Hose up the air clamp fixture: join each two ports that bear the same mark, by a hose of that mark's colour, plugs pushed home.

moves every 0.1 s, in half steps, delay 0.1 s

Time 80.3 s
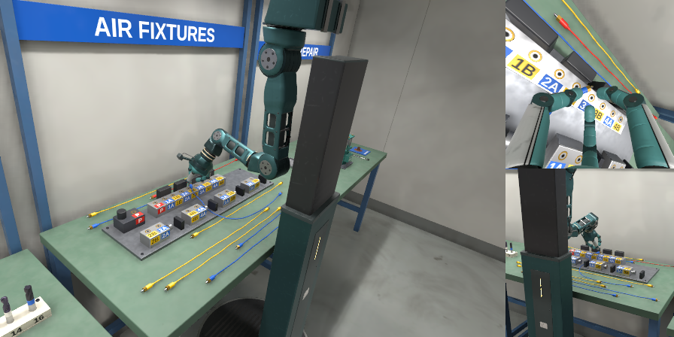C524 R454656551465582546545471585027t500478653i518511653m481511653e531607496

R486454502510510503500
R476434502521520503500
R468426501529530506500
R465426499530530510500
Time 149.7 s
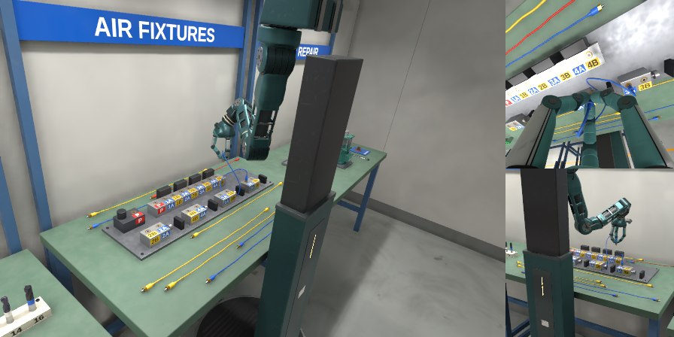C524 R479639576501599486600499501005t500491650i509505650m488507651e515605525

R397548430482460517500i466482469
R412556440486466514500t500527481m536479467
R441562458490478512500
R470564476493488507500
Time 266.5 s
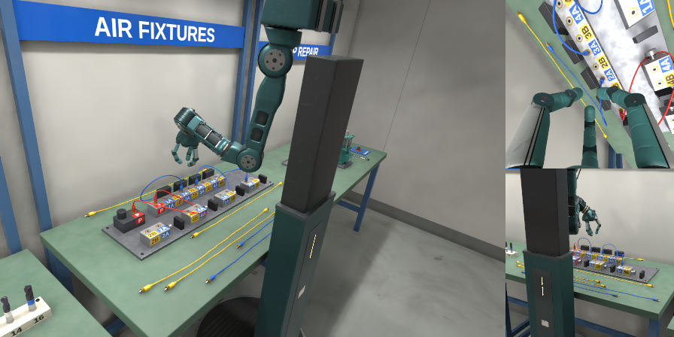C524 R446631547490597523483522404027t500479653i519511652m481511653e508607507

R479386580526520482500
R479388576526522482500
R480394572524520484500
R485410561520518485500
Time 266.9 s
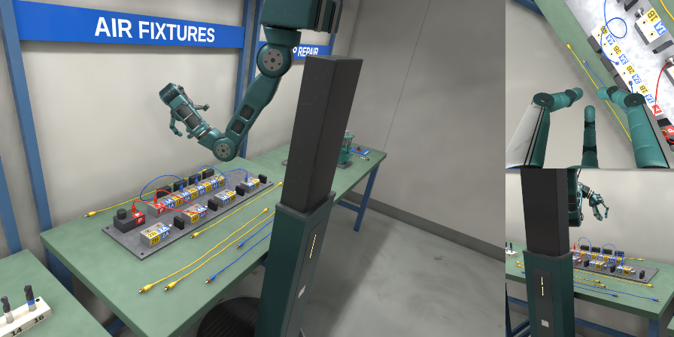C524 R442607564506591541474541413027t500479653i519511652m481511653e486600513

R487426550516514487500
R489446536513510492500
R494462525509506495500
R498480512
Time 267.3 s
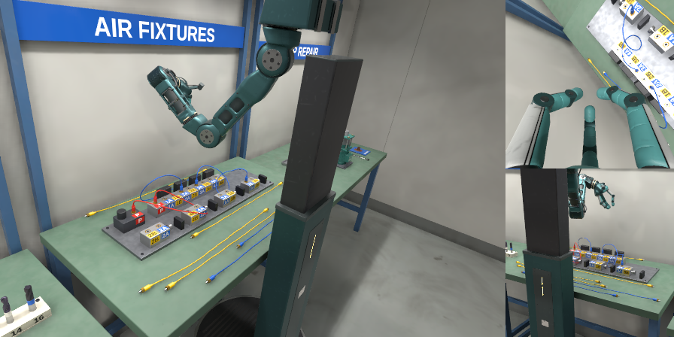C524 R439590575519585550469553421027t500479653i519511652m481511653e473592518

R501494504502502500500
hold
R500502500500500500500
hold
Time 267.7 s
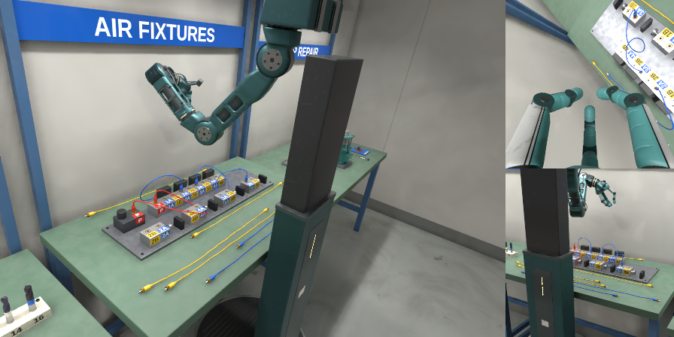C524 R439588577521583551468555423027t500479653i519511652m481511653e471591519

hold
R500502500
R500510500e500508500
R500522500e500522500
R500534500e500534500
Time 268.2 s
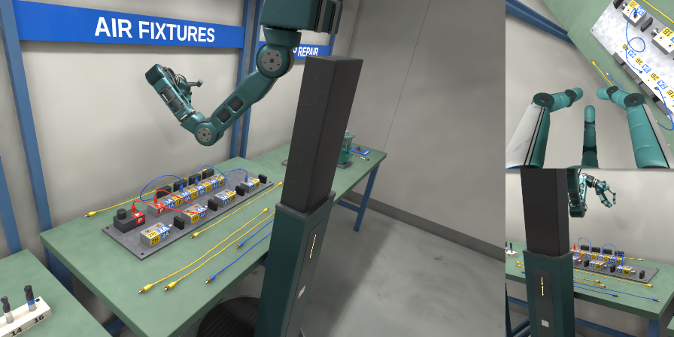C524 R439589577521583551468555423027t500479653i519511652m481511653e471591519

R500542500e500542500
R500550500e502546500
R500554500e504548499
R500548500e502544500
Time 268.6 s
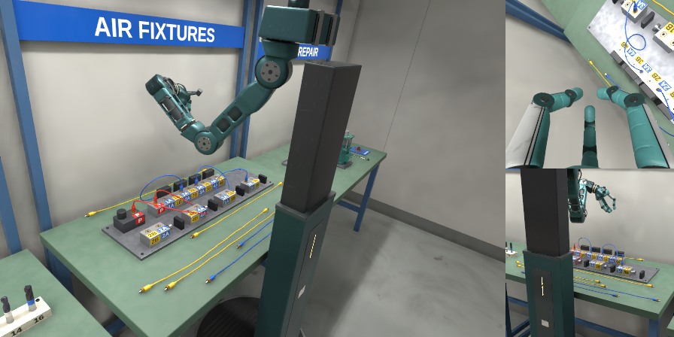C524 R439599577521583551468555423027t500479653i519511652m481511653e472600519

R500542500e500542500
R500542500e500542500
R500544500e500542500
R500542500e500542500
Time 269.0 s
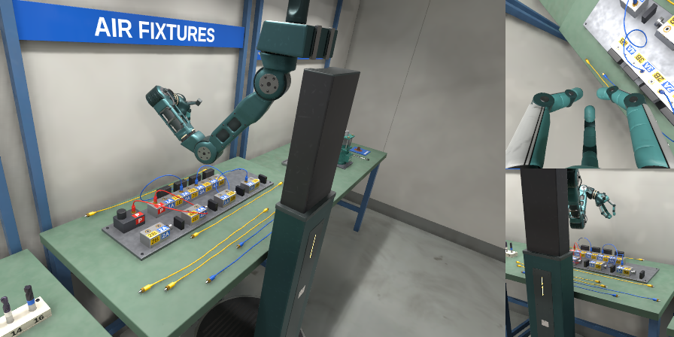C524 R439609577521583551468555423027t500479653i519511652m481511653e472609519

R500542500e500542500
R500540500e498542500
R500540500e498542500
R500540500e498542500
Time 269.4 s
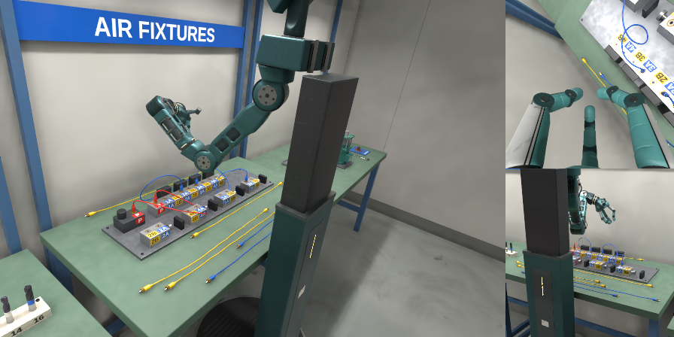C524 R439617577521583551468555423027t500479653i519511652m481511653e472618519

R500542500e500542500
R500542500e500542500
R500542500e500542500
R500540500e500542500
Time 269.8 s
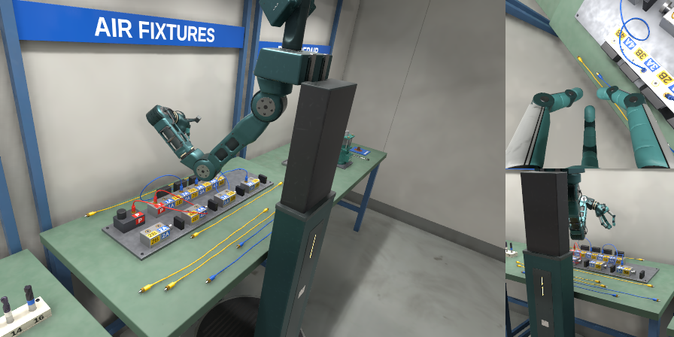C524 R439626577521583551468555423027t500479653i519511652m481511653e472627519

R500542500e500542500
R500542500e500542500
R500538500e498540500
R500526500e494536501
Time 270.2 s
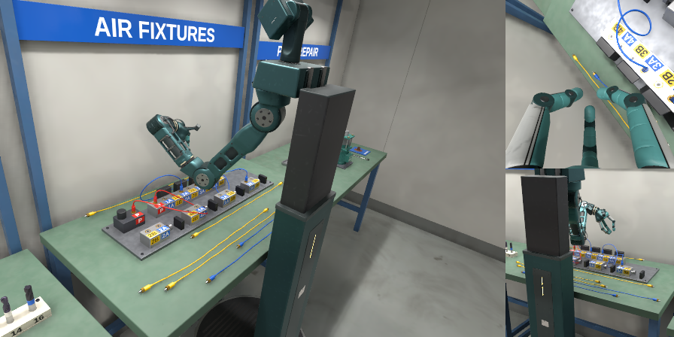C524 R439635577521583551468555423027t500479653i519511652m481511653e472635519

R500514500e494522501
hold
hold
hold
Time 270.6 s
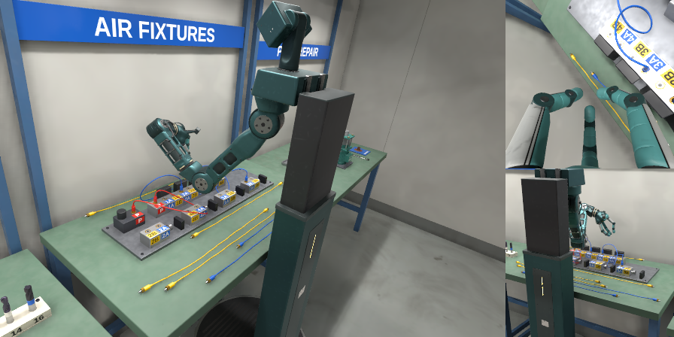C524 R439637577521583551468555423027t500479653i519511652m481511653e471640519

hold
hold
R496494511507506493500
R489494524514514488500
R485524537524522482500
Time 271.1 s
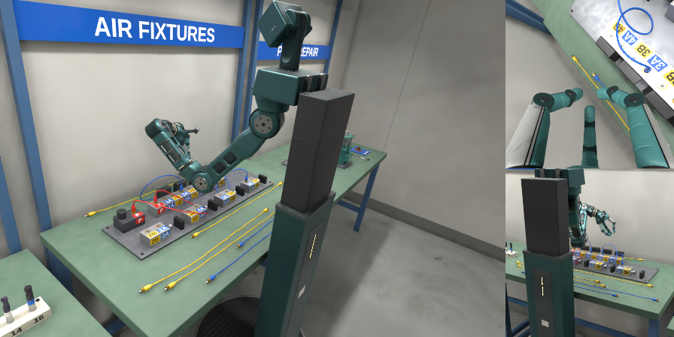C524 R439637578525581553468559426027t500479653i519511652m481511653e470640519

R484564545529524480500
R490598540530520483500
R498620529523512491500
R507622517516506496500
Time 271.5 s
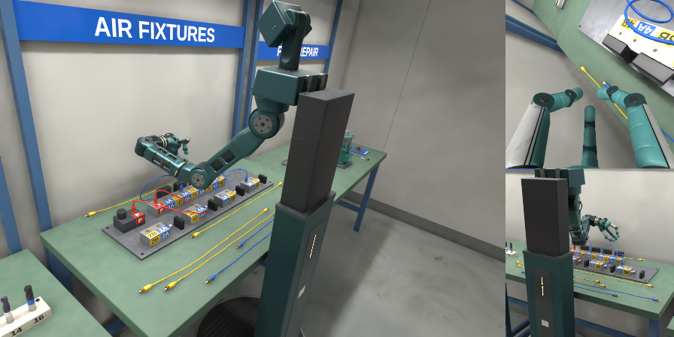C524 R436650586543565563466576444027t500479653i519511652m481511653e468637521

R512606512510502499500
R512578510506500499500
R509554509
R505530507
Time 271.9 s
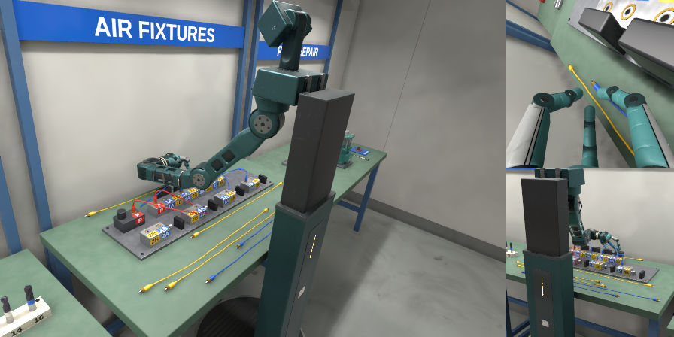C524 R439670589545560566467580451027t500479653i519511652m481511653e468637522

R503514504
hold
hold
hold
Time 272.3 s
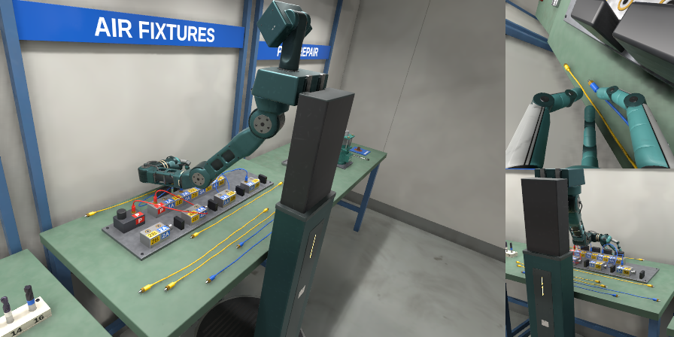C524 R439673590545560566467580450027t500479653i519511652m481511653e468637523

hold
hold
R514510512495502505500
R528518524491502507500
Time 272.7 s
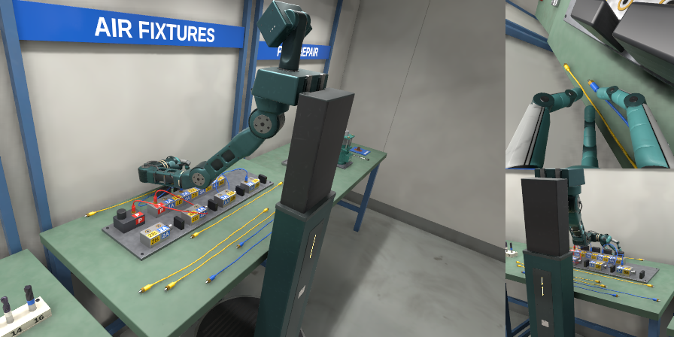C524 R439673590545560566466580450027t500479653i519511652m481511653e468637523

R530524528493502505500
R519524521
R510518513
R503508506t500503500i498499500m503498500
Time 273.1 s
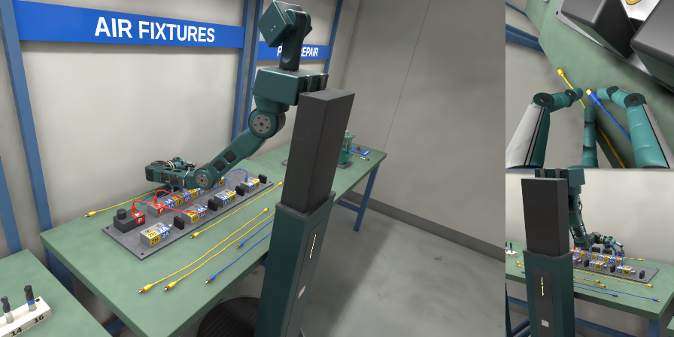C524 R444678595544565563463576447026t500479653i519511652m481511652e472639525

R500506500t500506500i496498500m504498500
Ri496498500
R500506500t500505500i496498500m504498500
R500506498i496498500m504498500
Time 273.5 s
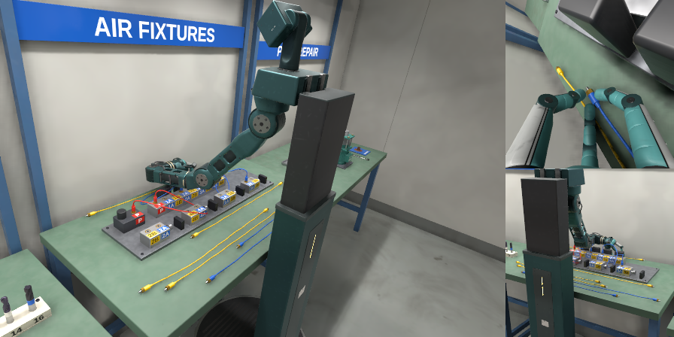C524 R444678595544564563463576447017t500484653i515509652m485509652e472639525

Rt500504498i496498498m504498498
Rt500507497i492495496m508495496
Rt500509496i489494494m511494494
hold
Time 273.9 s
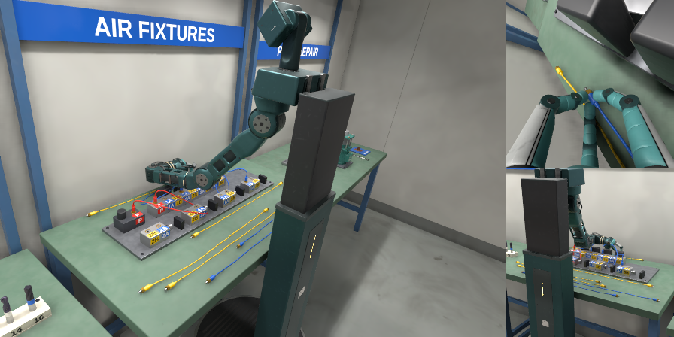C524 R444679595544564563463576447009t500490651i512507652m488507652e471639525

R502500500
R502496500
R502484500m510494495
R500472500
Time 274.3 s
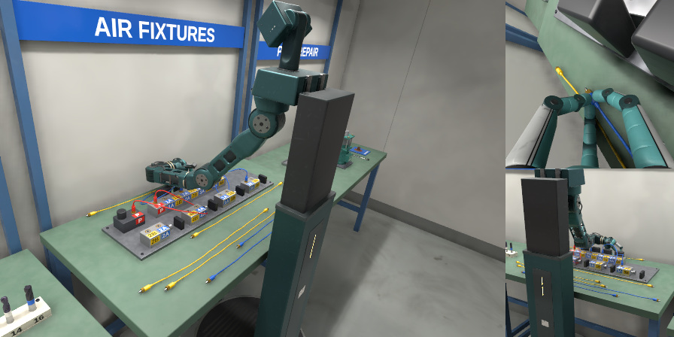C524 R444678595544565563463576447005t500495649i512507652m488507651e472639525

R498464500
R500462500
R500470500
R500480500m509495495
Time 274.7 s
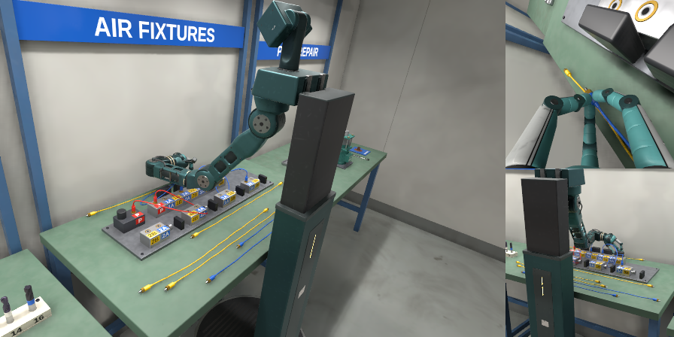C524 R444671595544565563463576447005t500495649i512507652m488507652e473640525

R500490500i491495495
R500496500
hold
hold
R496472501498502502500t500499500i491495496m509495496
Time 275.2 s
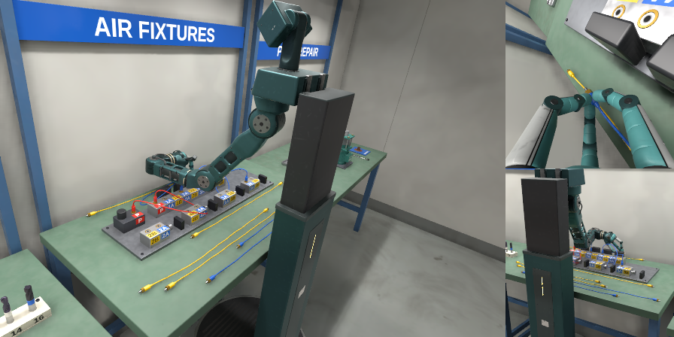C524 R444669595544565563463576447005t500495649i512507652m488507652e473640525

R494440501495504505500i492495496m508495496
R492404501491506507500
R495384497487508508500
R511378478487506508500
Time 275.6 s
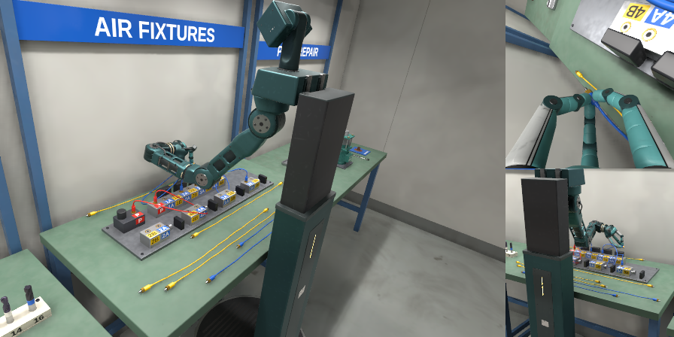C524 R443655595543569558459572445006t500494649i512507652m488507652e472639526

R530402457t500493504i499500501m501500501
R548482444503498495500
R554562443514494488500t500494503
R546598457516494487500
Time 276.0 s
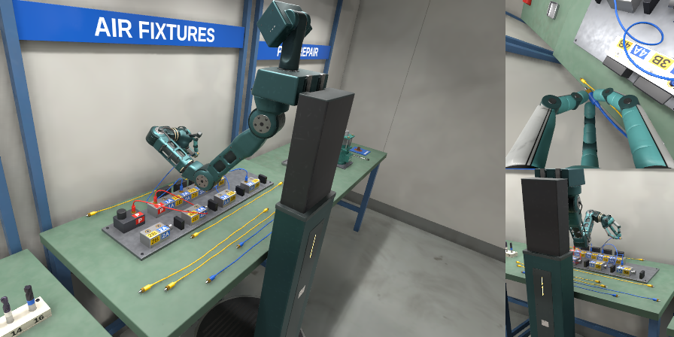C524 R450643586543571556458570443012t500488652i513508653m487508653e472640524

R531588475511494492500i497498499
R517570489m503498499
R506552497m503498498
R500530500500500500500i497498499
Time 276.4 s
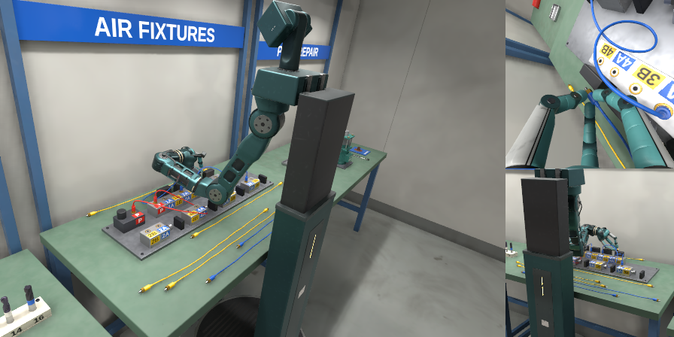C524 R456659581544564563463577447011t500487652i511506653m486508654e485649517

Rm505497497
Ri503502501m508495496
Ri506503502m510494496
Ri506504502m511494495
